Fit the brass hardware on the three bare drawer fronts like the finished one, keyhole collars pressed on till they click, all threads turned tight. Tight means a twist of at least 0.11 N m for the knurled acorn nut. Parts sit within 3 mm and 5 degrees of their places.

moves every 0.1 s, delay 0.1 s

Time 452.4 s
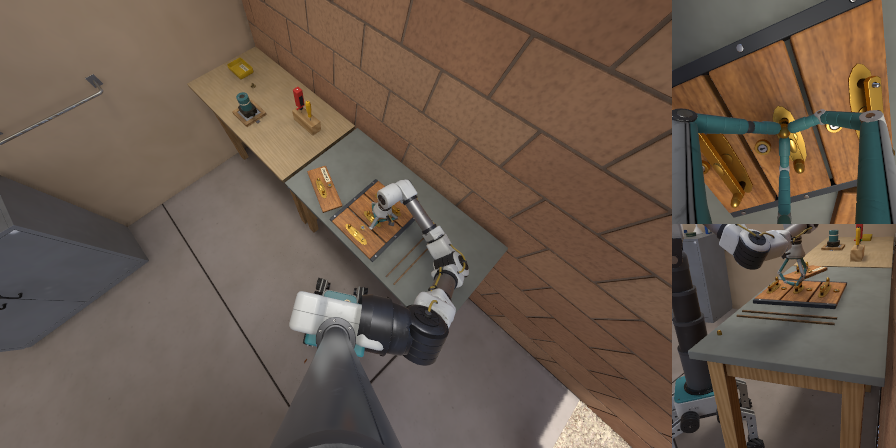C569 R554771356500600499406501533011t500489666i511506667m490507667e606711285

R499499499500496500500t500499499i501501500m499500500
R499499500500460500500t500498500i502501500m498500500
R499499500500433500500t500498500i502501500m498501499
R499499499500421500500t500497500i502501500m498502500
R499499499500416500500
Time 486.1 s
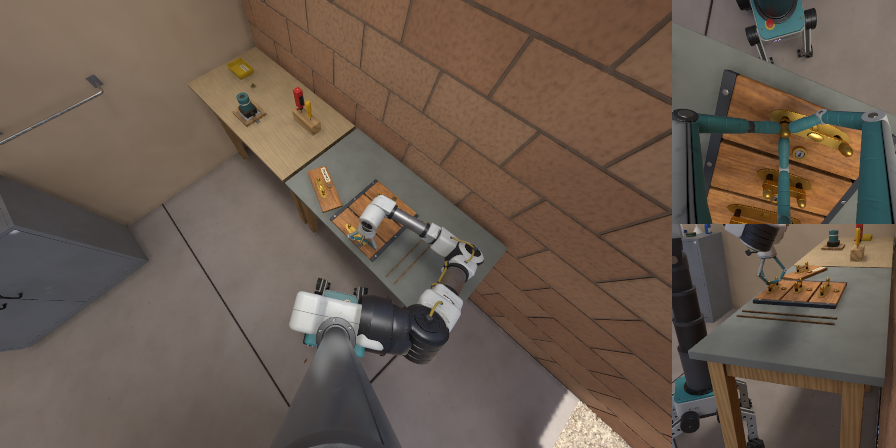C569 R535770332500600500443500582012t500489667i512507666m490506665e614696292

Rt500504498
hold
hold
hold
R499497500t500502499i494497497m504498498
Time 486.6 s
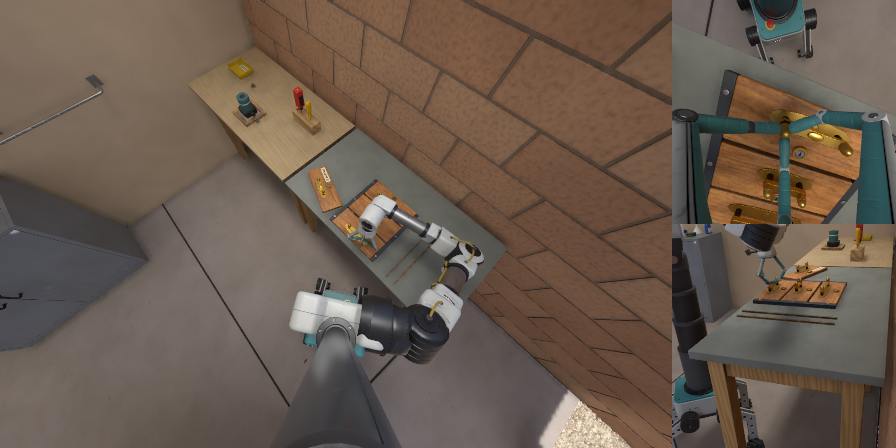C569 R535770331500600500443500582012t500489666i512507666m490507667e614696292

R499495500
R499493499
R499493499
R499494499
hold
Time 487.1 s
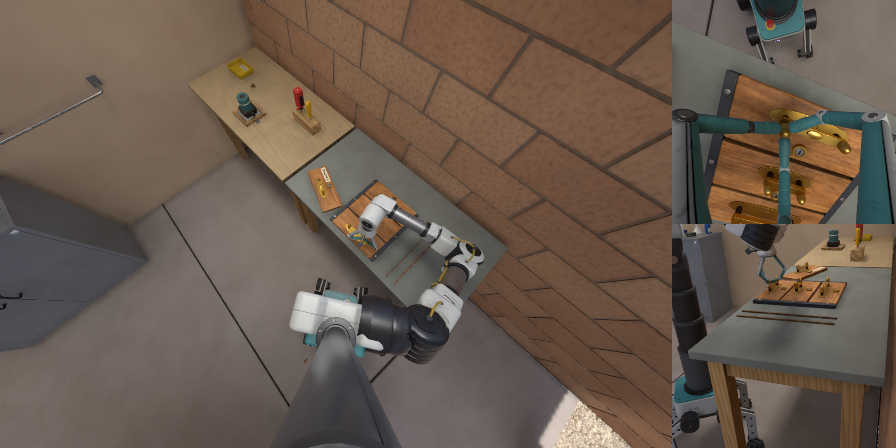C569 R535769331500600500443500582012t500489667i512507666m490507667e614695292

hold
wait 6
R498500499
R498501499
R498502499
R498504499
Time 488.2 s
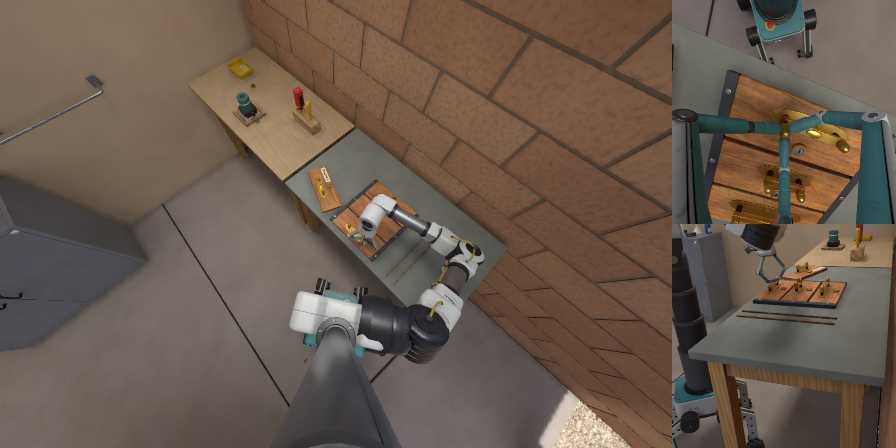C569 R535768331500600500443500582012t500489667i512507666m490507667e614695292

R498506500
R498507499
R499507500
R499506499
R499499499
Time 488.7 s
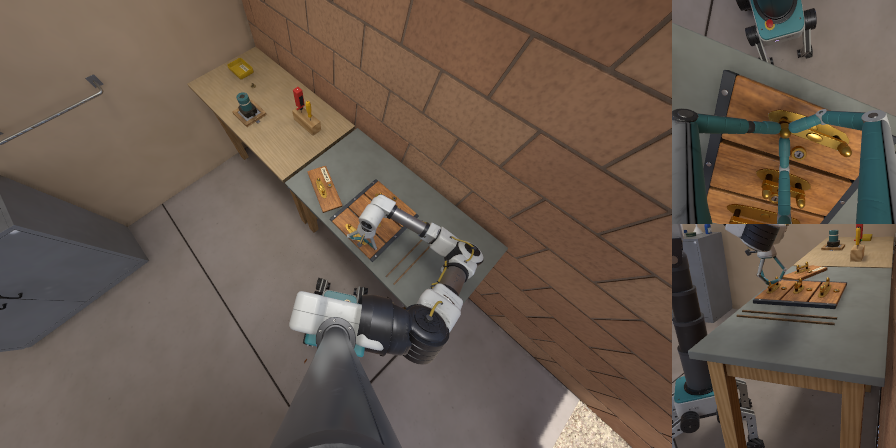C569 R534770332500600500443500582012t500489667i512507666m490506666e614696292

Ri493497497m504498499
Rt500503499m504498500
hold
Rm505498499
hold
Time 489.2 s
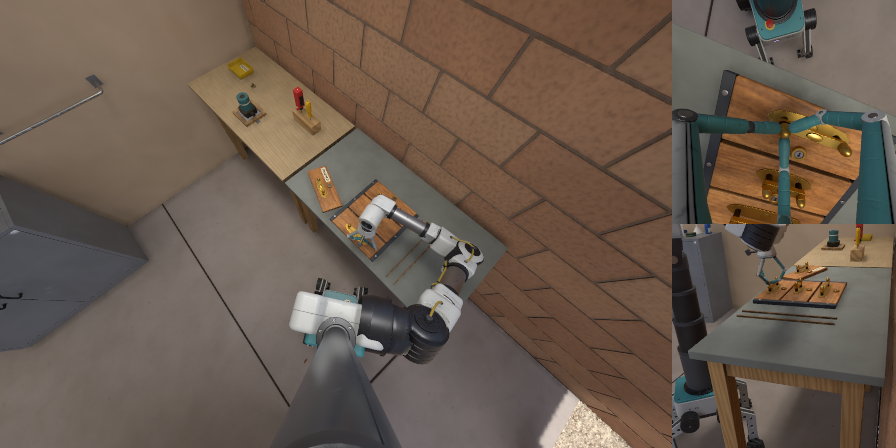C569 R534770332500600500443500582012t500489667i512507667m490506666e614696292

R499498499
R499497499
R499495499
R499493500
R499492500t500502499m504498498
hold
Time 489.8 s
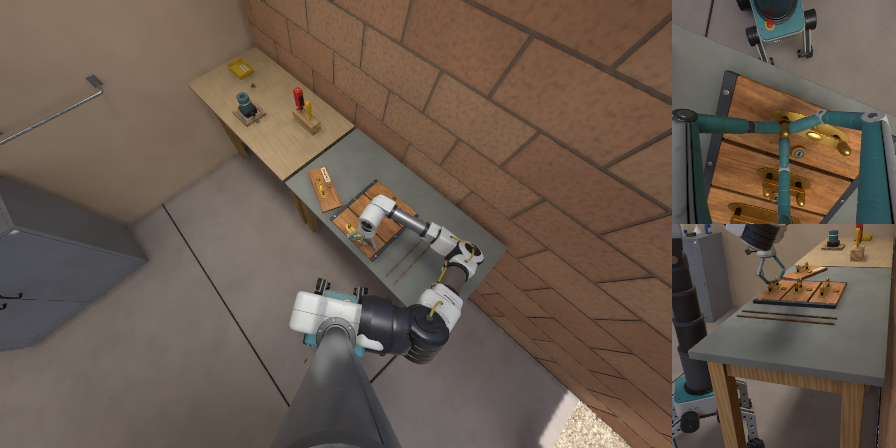C569 R534769332500600500443500582012t500489667i512507667m490506667e614695293

hold
R499498499
hold
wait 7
R500500499499499500500
R500503499
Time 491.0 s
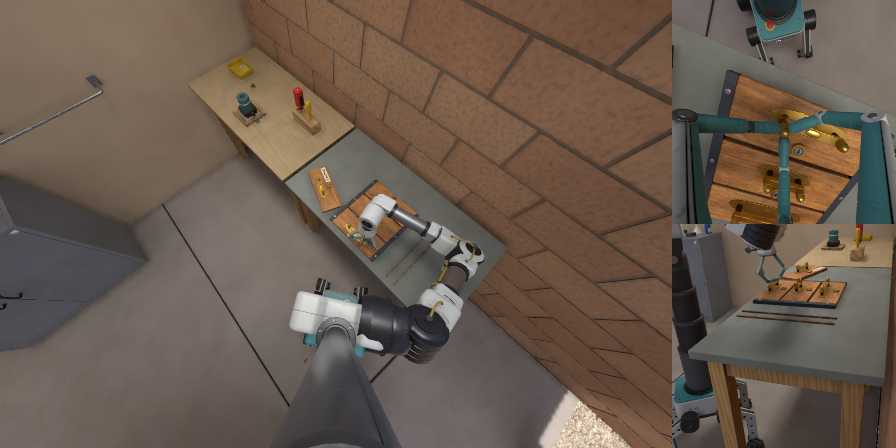C569 R534768332500600500443500582012t500488667i511507667m490506667e614695293

R500505499
R499507499500500500500
R499507499
R499506499
R499499499t500504499i494496497
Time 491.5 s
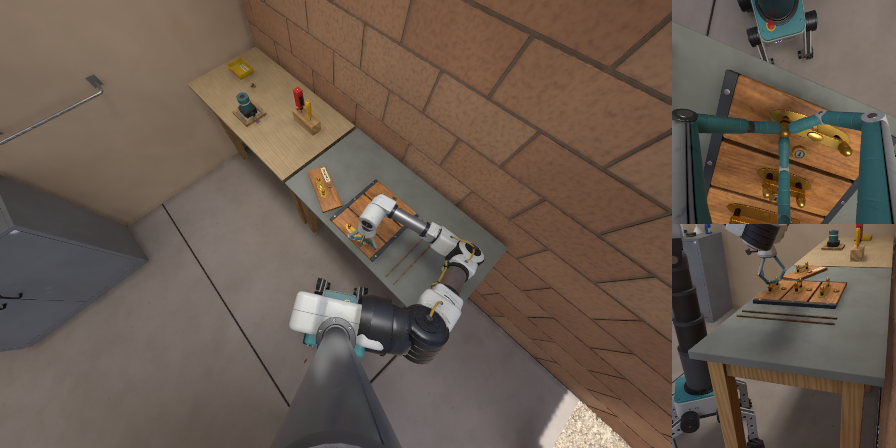C569 R535770332500600499442500582012t500488667i511507666m490506666e614696292

Rt500504498
Rt500505498
hold
hold
hold
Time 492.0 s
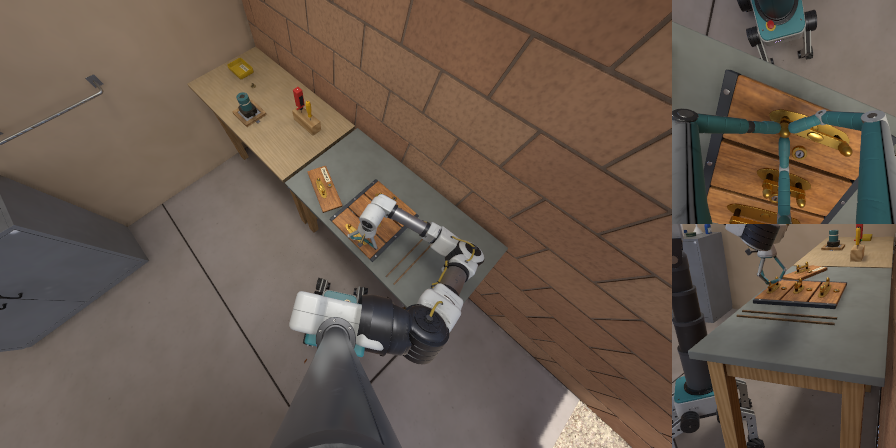C569 R535770331500600499442500582011t500489667i511507666m490507666e614696292

R499497499t500503498m503498499
R499495499
R499493499m504498499
R499492500
hold
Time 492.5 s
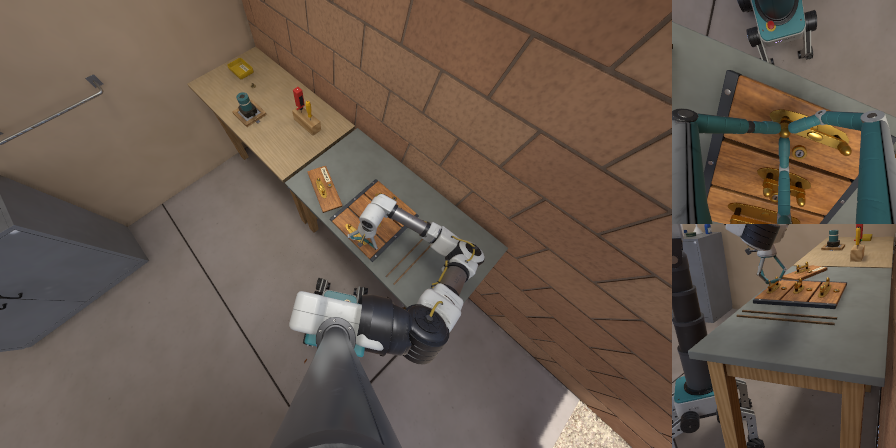C569 R535769331500600499442500582011t500489667i511507667m490506667e614695292

hold
R498498499
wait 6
R499499500
R499500500501501500500
R499501501
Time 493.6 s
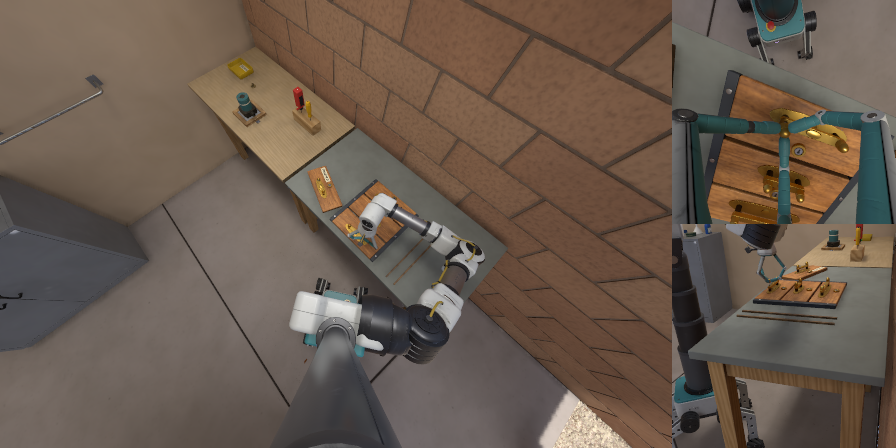C569 R534768331500600499442500582011t500489667i511507666m490506667e614695293

R499504500
R499505500
R499507499
R499507499
R499506499
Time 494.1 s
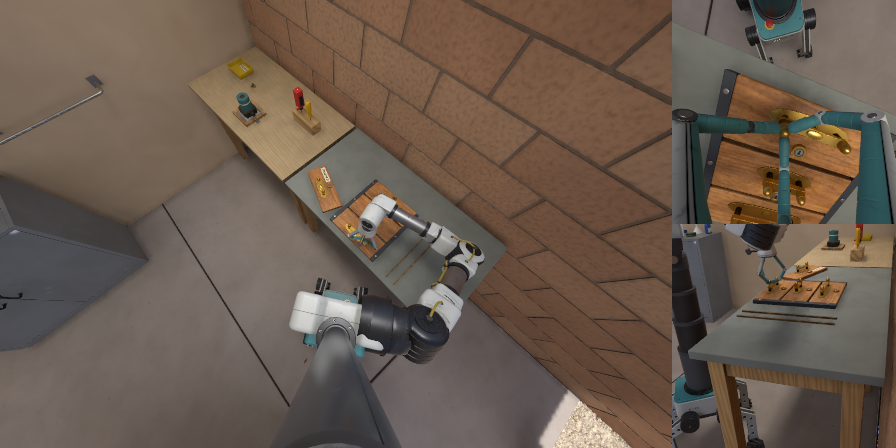C569 R534770332500600500443500582011t500489667i511507666m490506667e614695292

R499499499t500503499m504497498
Rt500504499i494496497m505497498
hold
Rt500504498
hold
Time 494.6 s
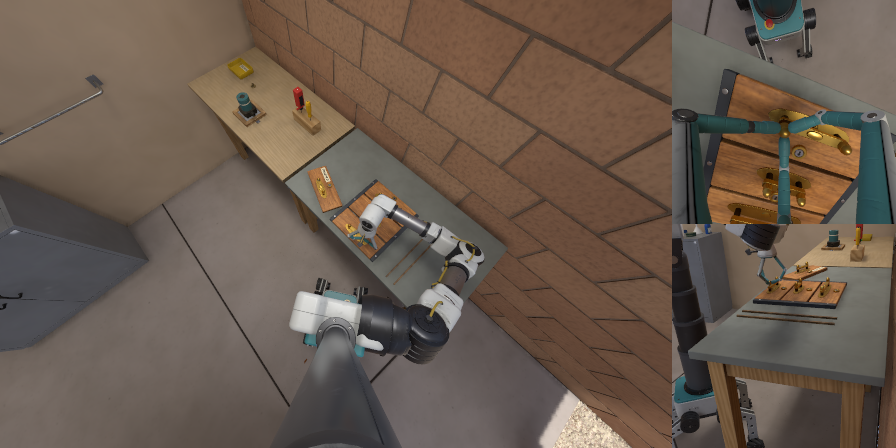C569 R535770332500600500443500582011t500489667i511507666m490506667e614695292

hold
R499497499t500503499i495496497m503498498
R499495499
R499493499
R499492500
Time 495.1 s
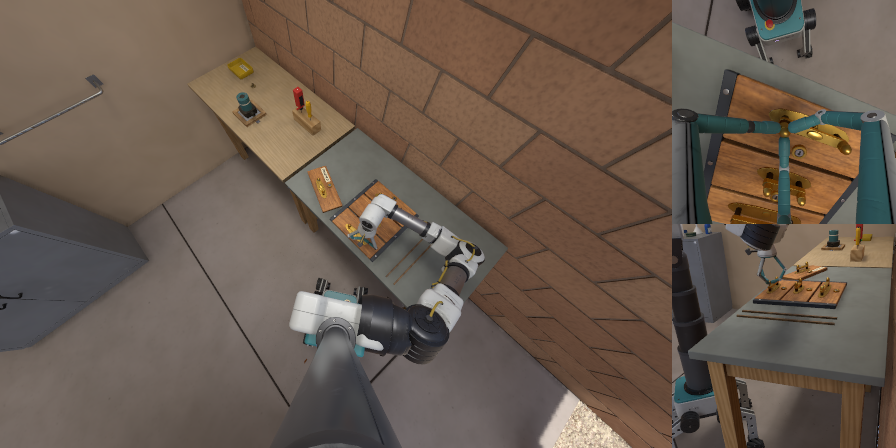C569 R535769332500600500443500582011t500488667i511507666m490506667e614695292

R499493500
hold
hold
hold
hold
hold
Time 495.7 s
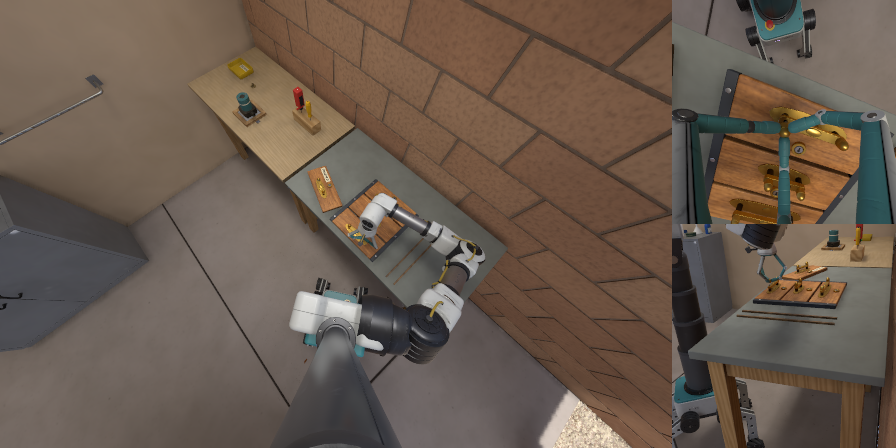C569 R535767332500600500443500582011t500488667i511507666m490506667e614694293

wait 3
R502497496500501500500
R507496493500503500500
R516499488500506500500
R523505483500509500500
R528514480500511499500
R529519479500512499500
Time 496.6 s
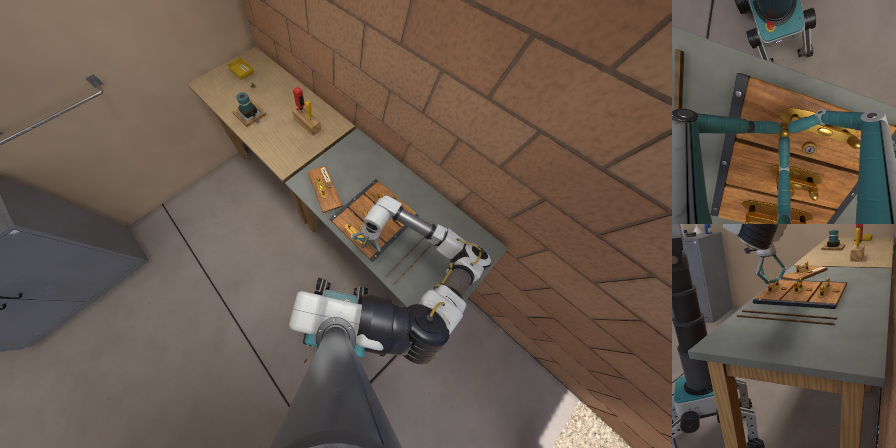C569 R541768328500600500449500586011t500488667i511507666m490506667e620694287

R524521483500511499500
R517520487500509500500
R510516492500506500500
R505511495500504500500
hold
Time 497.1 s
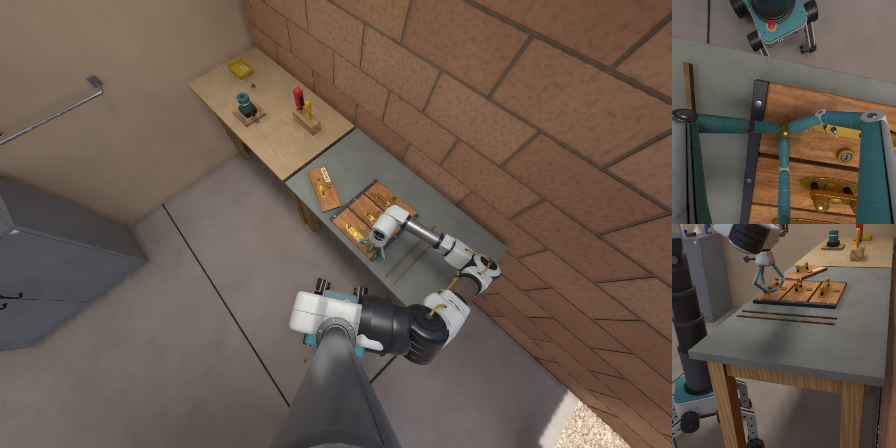C569 R548776323500600500460500591011t500488667i511507666m490506667e624695279

hold
R499500499
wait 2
R498500500
R498502500
R498503499
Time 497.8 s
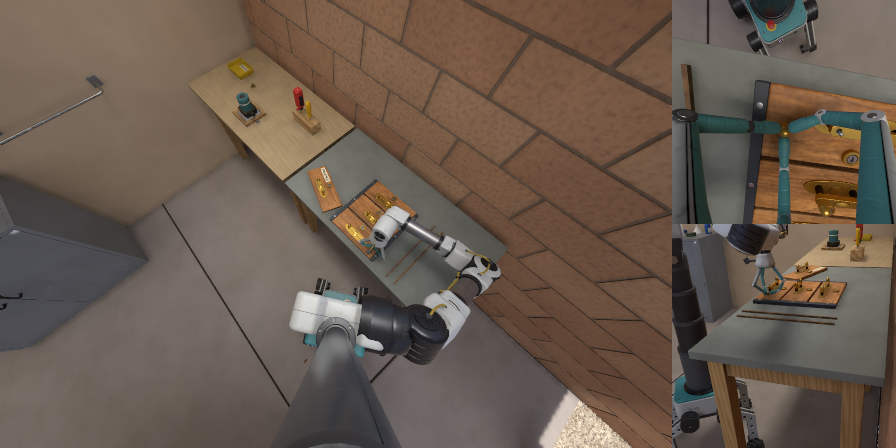C569 R548777323500600500460500592011t500488667i511507666m490506667e624695279

R499504499
R499503499t500504498i496497498m503497498
hold
R499502500
hold
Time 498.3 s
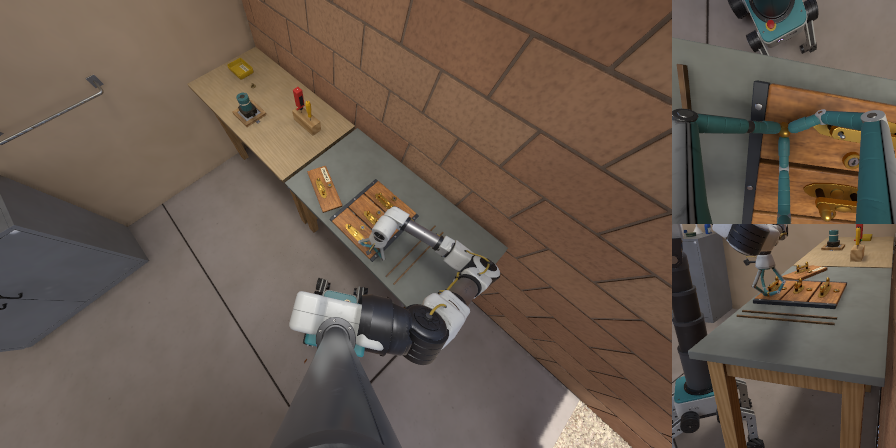C569 R548778323500600500460500592011t500488667i511507666m490506666e624696279

R499499499t500505497i495496497m503497498
hold
hold
Rm504497498
hold
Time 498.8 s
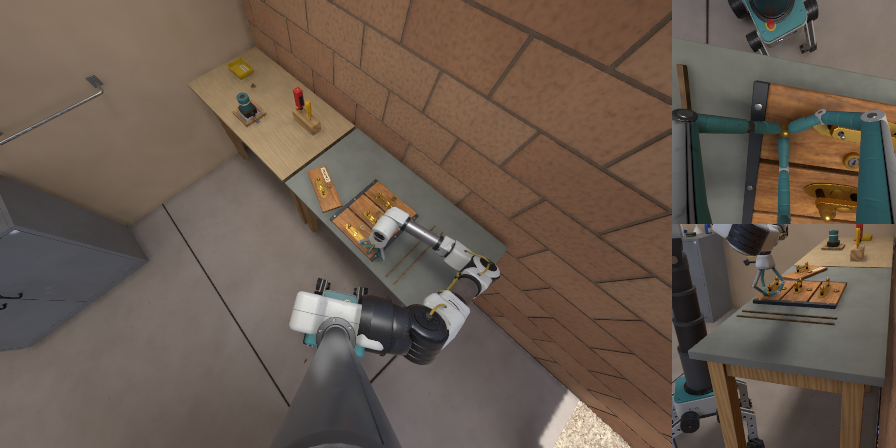C569 R548778323500600500460500592011t500489667i511506666m490506666e624696279

hold
R499500500t500504498
Rt500502499i498498499m502499499
R499501500t500499500i500500501m500500501
Ri501501500m499501500
Rt500499500i501501500m498501500
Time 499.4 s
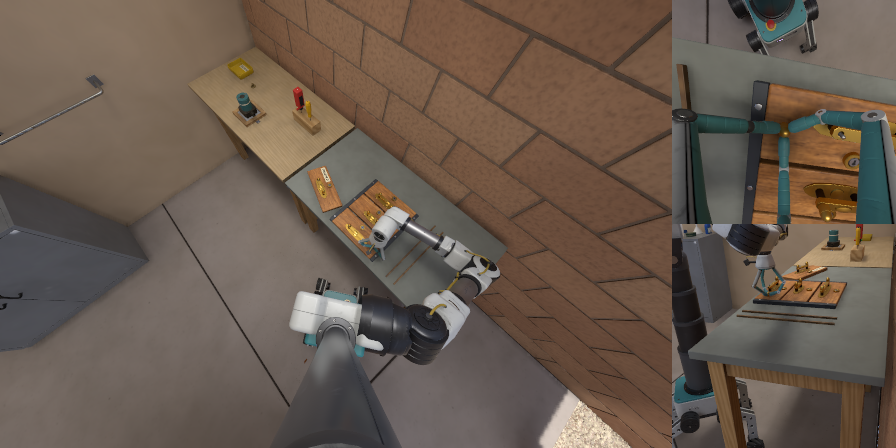C569 R548778323500600500460500592013t500487667i512507667m490506666e624696279

Rt500498500i502501500m497501500
Rt500496500i503502500m496502500
Rt500495500i504502500m496502500
Rt500496500i502502500m497502501
hold
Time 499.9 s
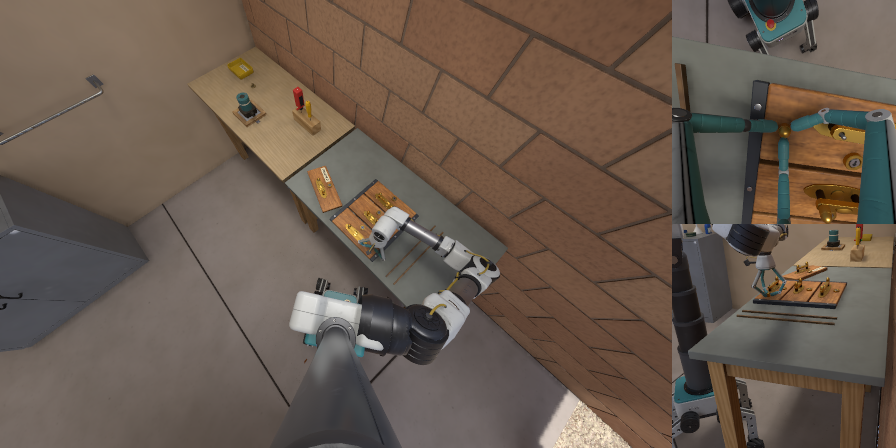C569 R548779323500600500460500592023t500482667i516509667m484508666e624696279

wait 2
R498499499
R498500499t500502500i498499500m502499500
Rt500504500i496497500m504498500
Rt500504500m504498500
Rt500504500i496497500m504498500
Rt500504500i496498500m504498500
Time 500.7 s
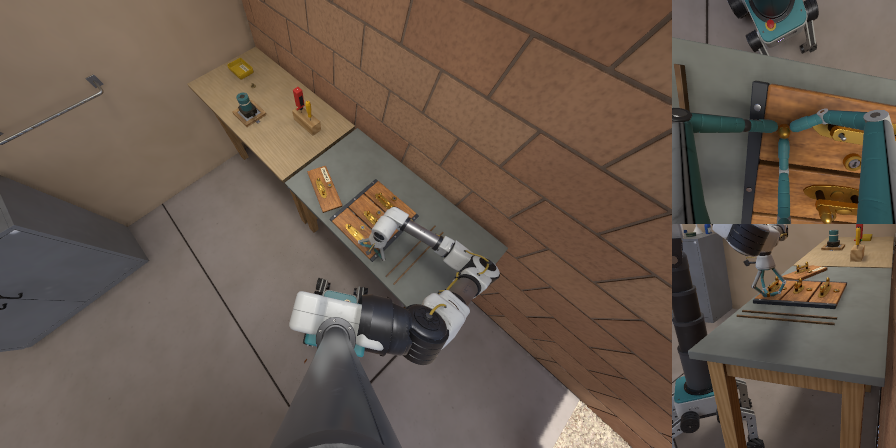C569 R548779323500600500460500592017t500485667i513507667m487507667e624696279

Rt500504500i496498500m504498500
Rt500501499i499499499m502499499
R499499499t500503498i496498497m504498497
Rt500505496i493496495m507496495
hold
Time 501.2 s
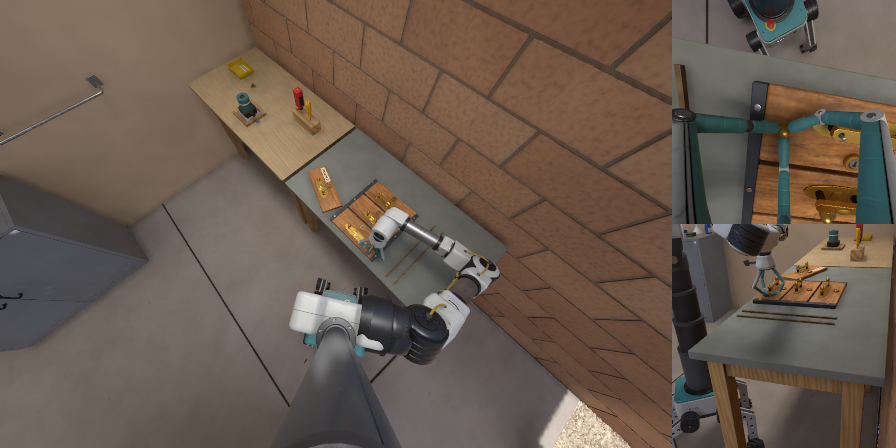C569 R548779323500600500460500592012t500487667i511506667m489506667e624696279

Rm507496496
hold
Rt500504498
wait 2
R497493500500498500500
R495486501500495500500
R489478506500491500500
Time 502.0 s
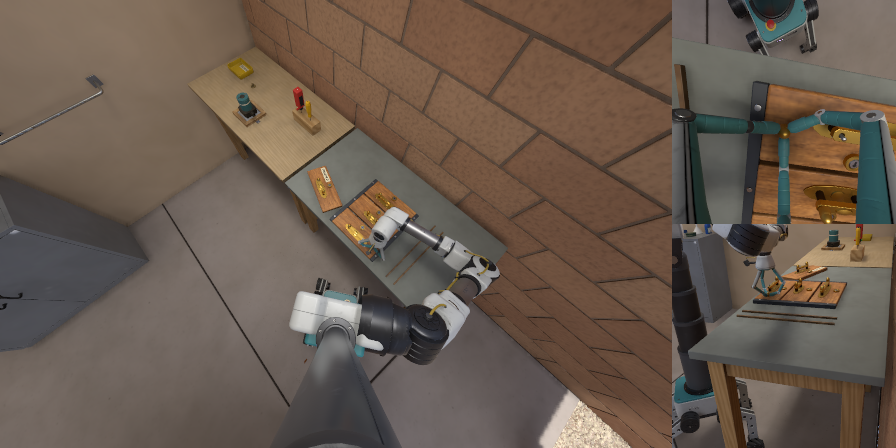C569 R548779323500600500460500592012t500488666i511506666m489506667e624696279

R482473510500487500500
R473472516500484500500
R469476518500483500500
R469483518500485500500
R473490515500487500500
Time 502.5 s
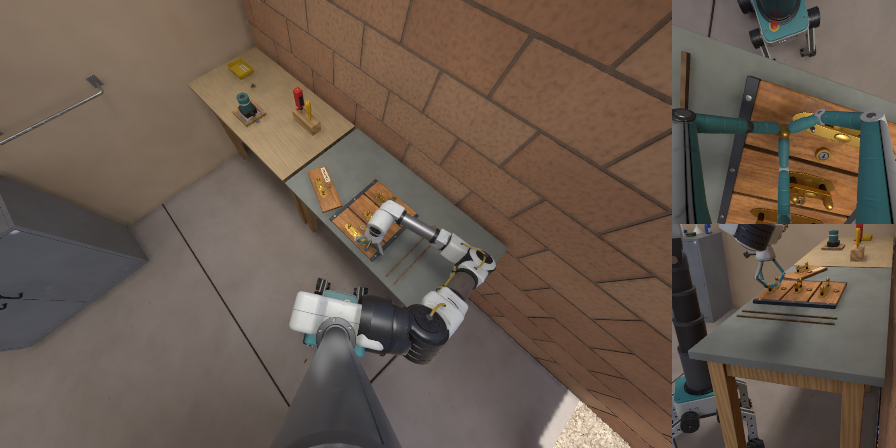C569 R540769328500600500444500583012t500488666i511506666m489506667e618693289

R480496511500491500500
R488500506500494500500
R494501503
hold
hold
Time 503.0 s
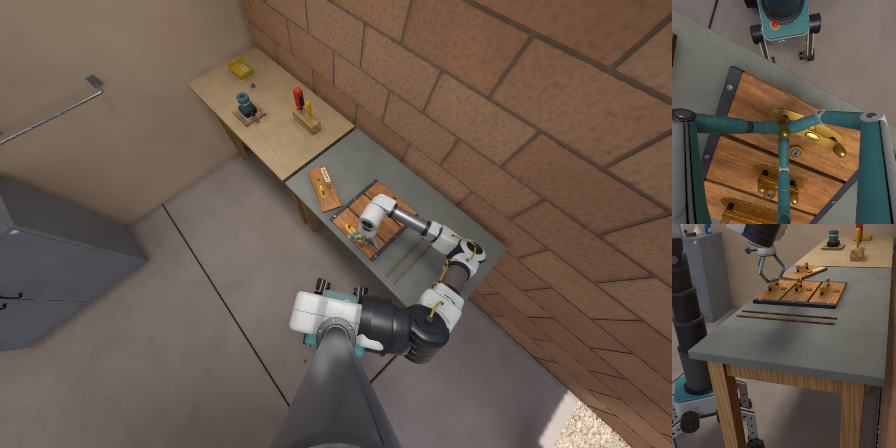C569 R534768331500600500436500577012t500488666i511506666m489506667e614694293

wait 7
R499500499
R499501499
R499504499
R499505500
R499507500
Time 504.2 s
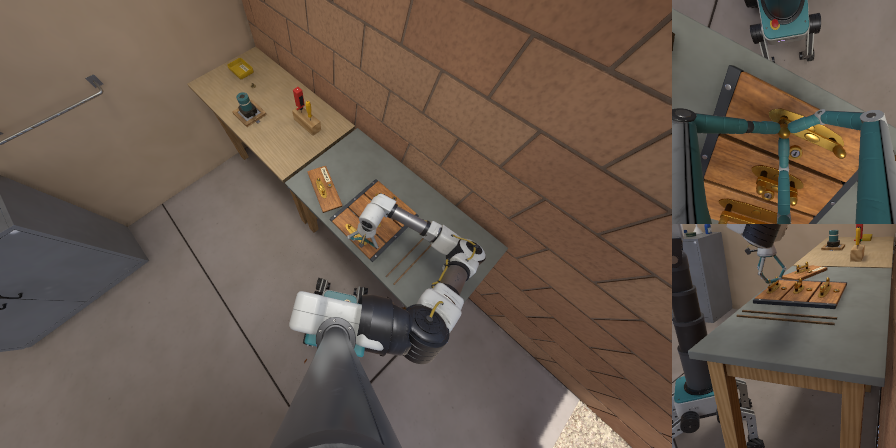C569 R534769331500600500436500577012t500488666i511506666m489506667e614694293

R499507500t500504499i492497496m507497497
R499506499
hold
hold
hold
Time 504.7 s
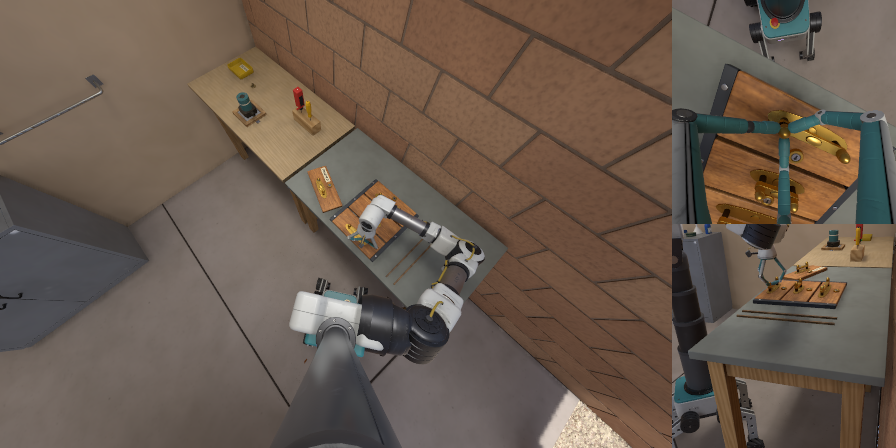C569 R534772332500600500436500577012t500488667i511507667m489506667e614695293

R498500499500524499500t500507496i489494493m511495494
R498500499500548499500t500508495i487493492m513494492
R498500499500569499500e495521488
R498500499500579500500m512493493
R498500499500582500500
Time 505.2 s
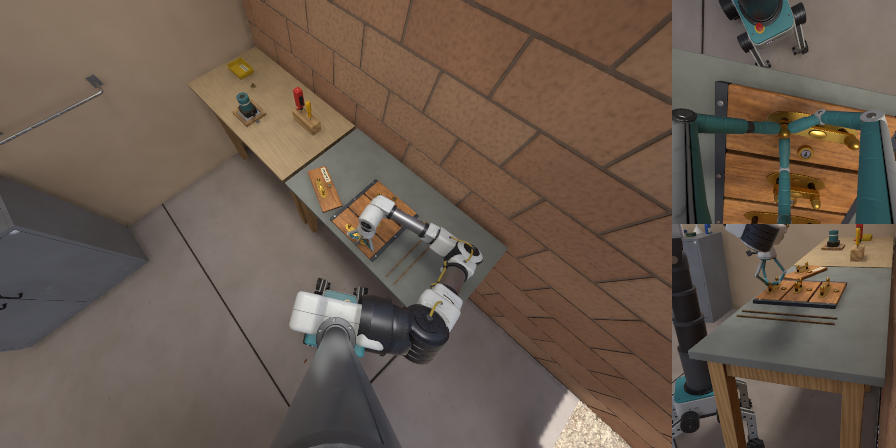C569 R534772332500600500476500597011t500489666i511506666m490507666e612699291

R498500499500584500500
R498500499500584499500e491526483
R498500499500584499500
R498500499500584499500
R499500499501584499500e493519487
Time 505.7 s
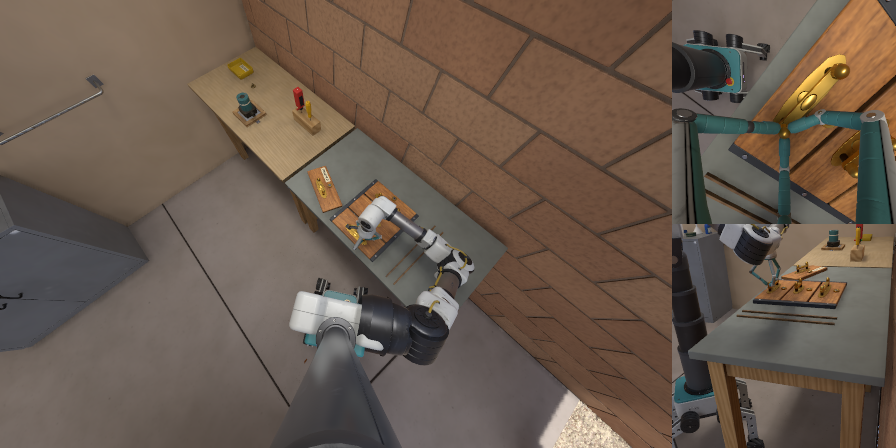C569 R534772332500600500568500574011t500489666i511506666m490507666e609707286

R499500499501584500500e494515489
R499500499501584500500e498508493
R499500499500584500500e500502497
R499500499500584500500e501500499
R499500499500584500500e501499499
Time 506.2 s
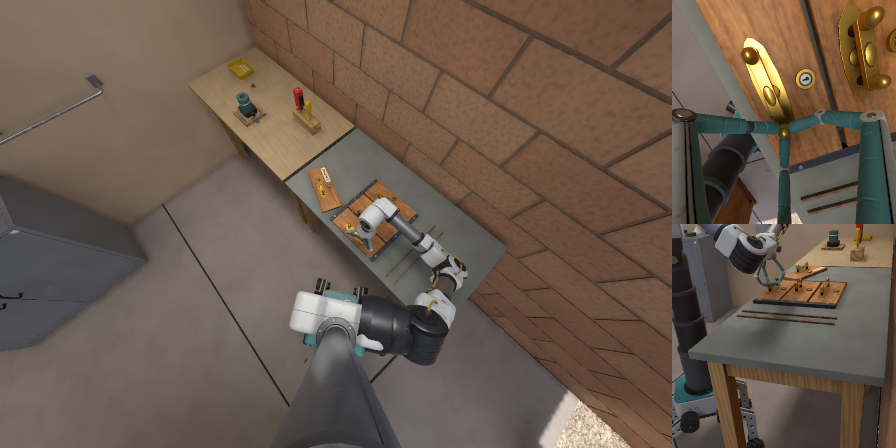C569 R534772332500600500593500463011t500488666i511506666m490506666e607712283

R499500499500584500500e502498500
R499500499500584500500e500501498
R499500499500583500500i486495493e501501498
R499500499500584500500e501500498
R499500499500584500500e502500498
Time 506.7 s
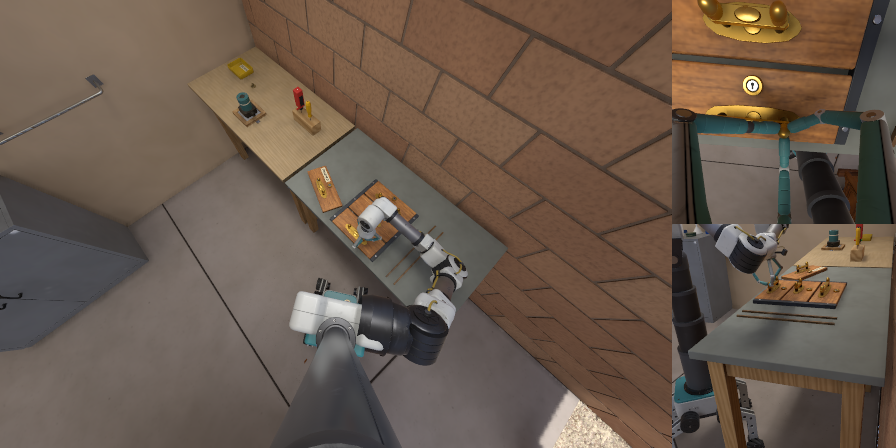C569 R534772332500600500510500401011t500488666i511506666m490506666e607713283

R499500499500584500500e502500498
R499500499500584500500e503498499
R499500498500584499500e501501497
R499500498500584499500e501501497
R499500498500584499500
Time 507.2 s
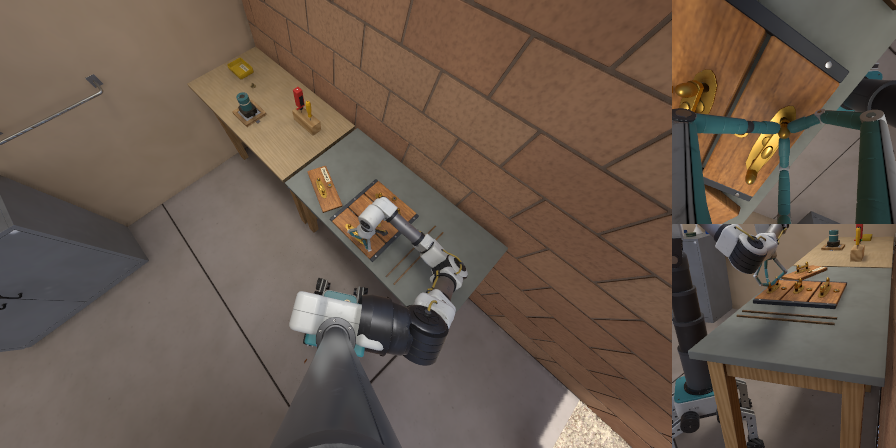C569 R534772332500600500416500445011t500488666i511506666m490506666e607713283

R499500498500580500500t500506497i489497495m509495496
R499500498500562500500t500502499i496499499m503498499
R499500498500536500500t500499500i501500500m500500501
R498500498500495500500t500499500m499500500
R498500499501459500500t500498500i502501500m499501500
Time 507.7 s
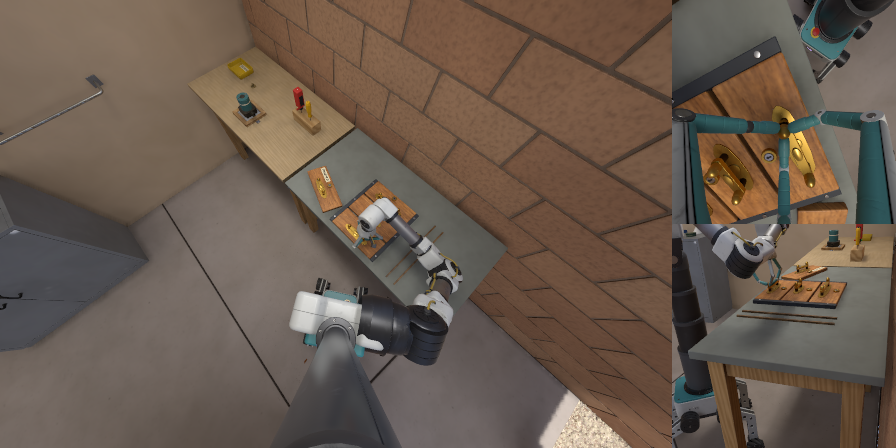C569 R534772332500600500403500525013t500487666i512506666m489507667e604717280

R499499499501433500500t500498500i502501500m499501500
R499499499500421500500t500498500i502501500
R499498499500417500500
R499499499500415500500
R499498499500415500500i501501500m498501499
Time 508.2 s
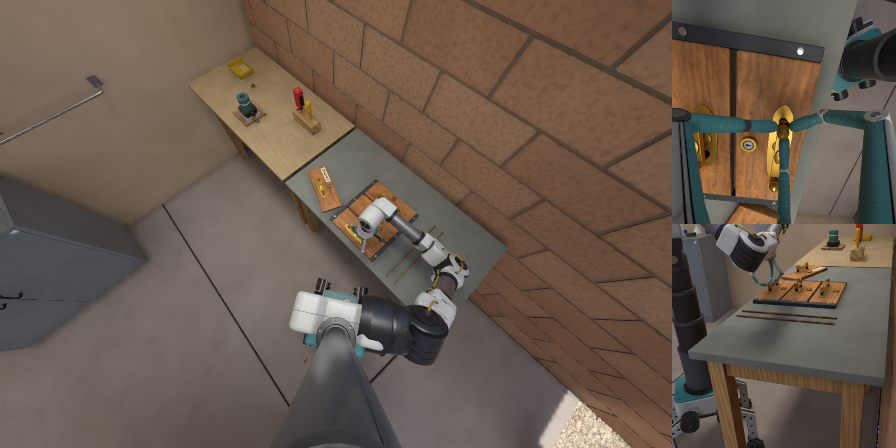C569 R534772331500600500418500443018t500484666i514507666m487508667e609708286

R499498499500414500500t500499501i501501501m498501500
R500498500500414500500
R499499500500414500500
R499499499500414500500
R499499499500415500500
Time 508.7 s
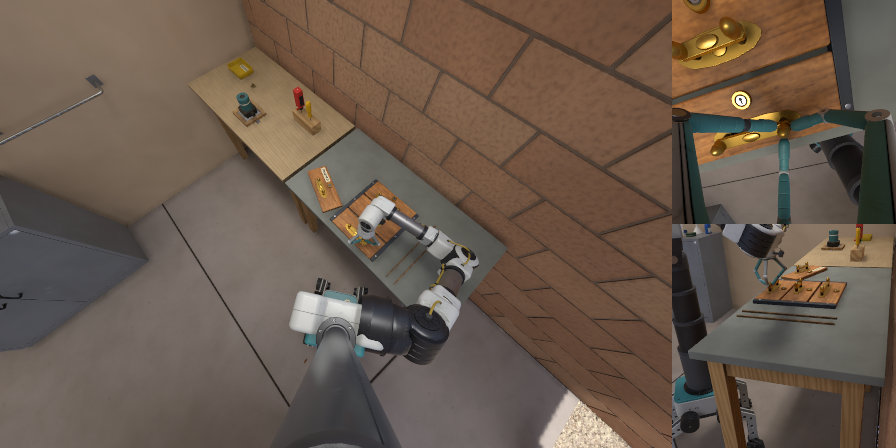C569 R534772332500600500515500401021t500483667i515508667m486509667e613698291

R499498499500415500500
R499498499500415500500
R499498499500414500500
R499498499500414500500
R499498499500414500500
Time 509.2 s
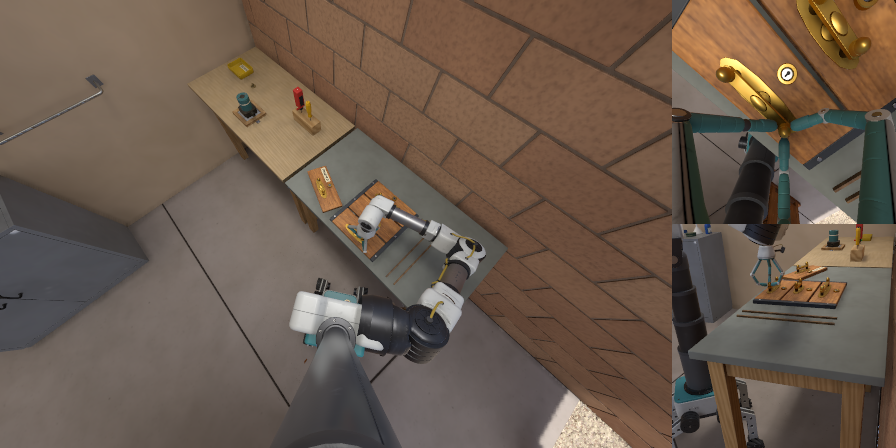C569 R534772331500600500591500460021t500483667i515508667m486509667e614691295

R499499500499414500500
R499499500499414500500
R499499499499414500500
R499498499500415500500
R499498499500415500500
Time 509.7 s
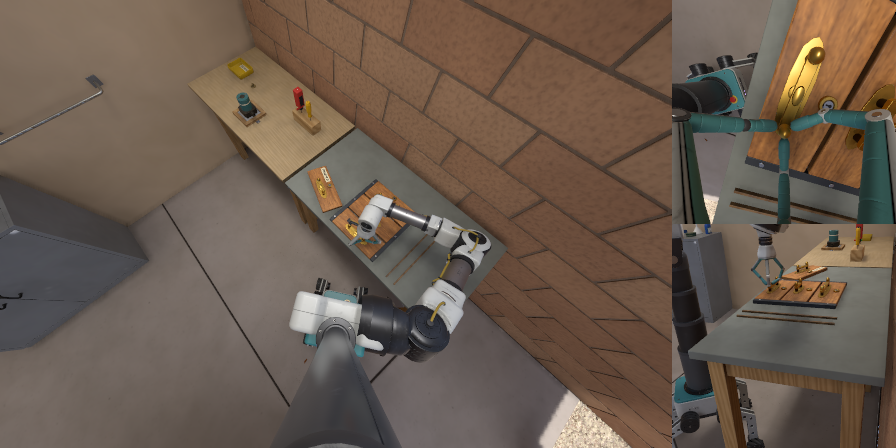C569 R534772332500600500576500565021t500483667i515508667m486509667e615684299

R499498499500415500500
R499499499500414500500
R499499500500414500500
R499499499500418500500t500503500i498499500m502499500
R499499499500439500500t500505500i496498500m504498500
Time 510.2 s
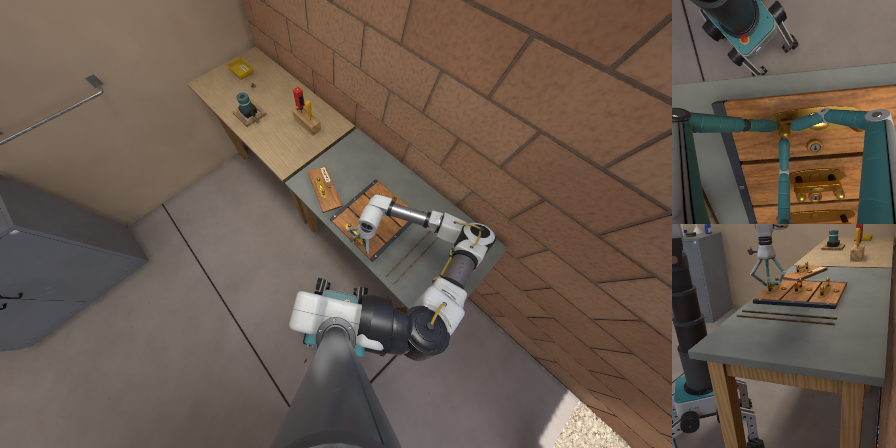C569 R534771331500600500464500593021t500483667i515508667m486509667e614675303

Rt500505500i496498500
R499499499500484500500t500505500i496498500m499500500
Rt500501500i499500500m501499500
Rt500504497i495497497m507497497
R499499500t500507495i491494494m512494494
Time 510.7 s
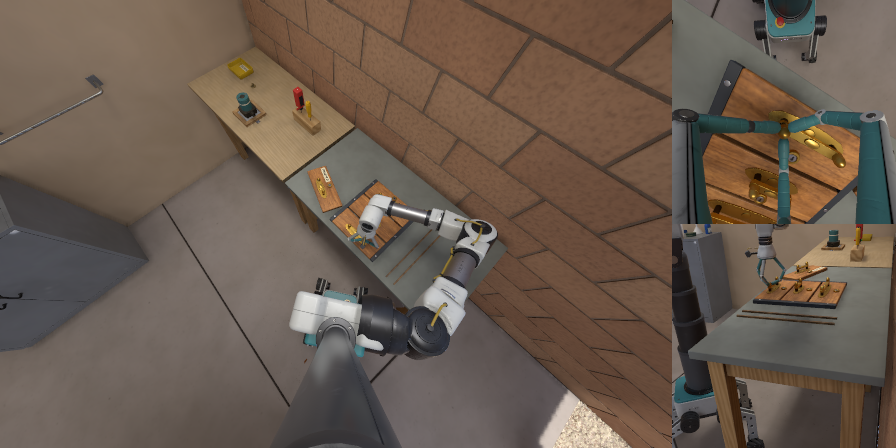C569 R534771331500600500429500570014t500488668i511507668m487507668e614673304

Rt500507495m510495494
Ri492495495
hold
Rt500506497
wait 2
R498499499500524500500
R498499499500548500500
R499499499500569500500
R499499499500578500500e502513493
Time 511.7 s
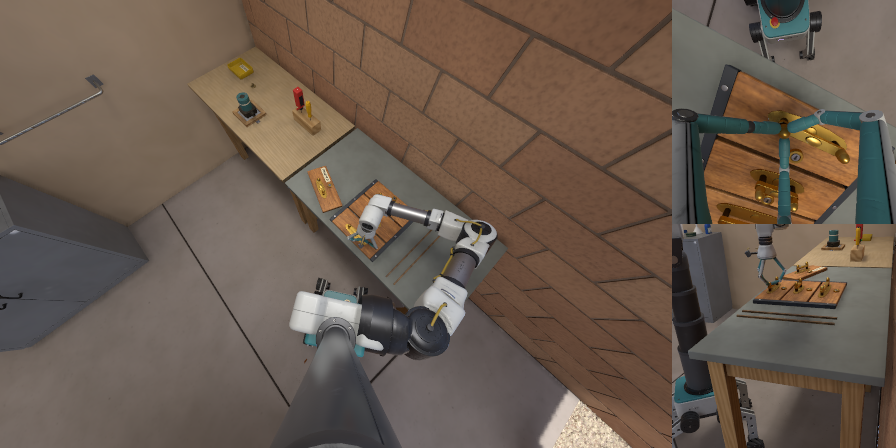C569 R534771331500600500450500586011t500489666i511505667m489507667e615676303

R499499499500581500500t500507496i490495494m510493494
R499499499500583500500t500508495i488495493m511492493
R499499499500583500500t500509494i487494492m512491492
R499499499500584500500t500509495
R499499499500583500500
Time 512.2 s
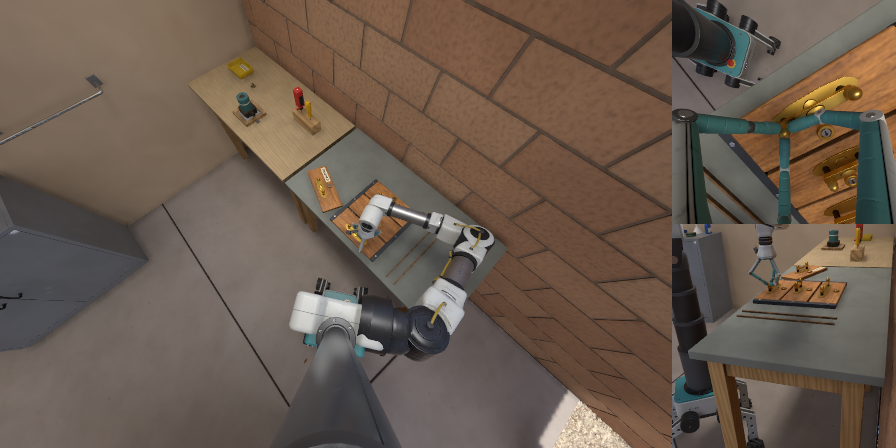C569 R534771331500600500551500586011t500490666i511505667m489507667e615681300

R499499499500583500500
R499499499500583500500
R499499499500584500500
R499499498500584500500
R499499498500584500500
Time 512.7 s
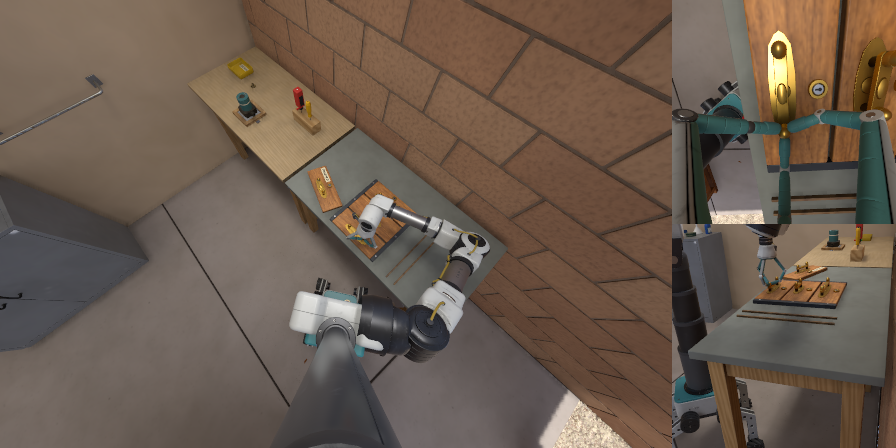C569 R534771332500600500600500495011t500489666i511505667m489507667e614689296

R499499498500583500500i486495492
R499499498500583499500
R499499498500583499500
R499499498500583499500
R498499498501583500500
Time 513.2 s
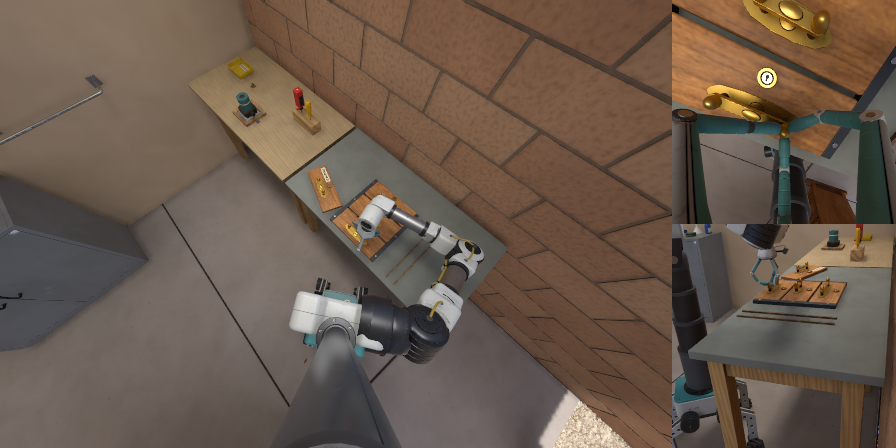C569 R534771332500600499552499414011t500489666i511505667m489507667e613695293

R498499498501583500500
R498499498501583500500
R498499498500584500500
R498499498500584499500
R498499498500583499500
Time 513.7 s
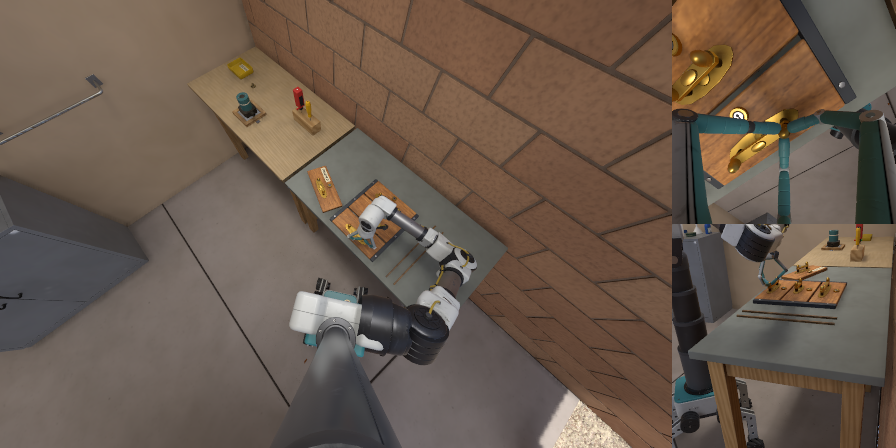C569 R534771332500600500439500421011t500489666i511505667m489507667e610706286

R498499499500583499500
R498499499501580500500t500506497i489497494m510493494
R498499499501562500500t500502499i496499498m504498498
R498499499501536500500t500499500i501500500m500500501
R498499499500495499500t500499500m499501500
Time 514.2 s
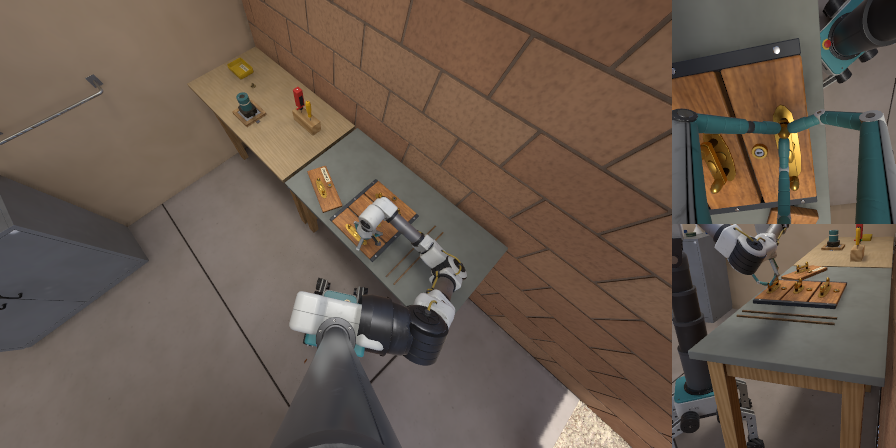C569 R534771332500600500400500502012t500489666i511506667m488507667e606714282

R498499499500459499500t500498500i502501500m498501500
R498499499500433499500i502501500
R499499500500421500500t500498499i503502500m498501500
R499499500500417500500i502501500
R499499500500415500500t500499499
